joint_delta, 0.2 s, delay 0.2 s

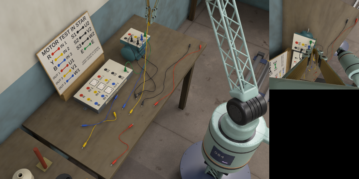R joints 118 37 79 13 77 -134, -273 -739 1079, 30 8 -95, -21 98 2, 10. Torso joints 41. Base. Camera 1029 17 2281, -51 -35 -78, -55 83 -1

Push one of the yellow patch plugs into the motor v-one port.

R506618349616664470490 B500500500
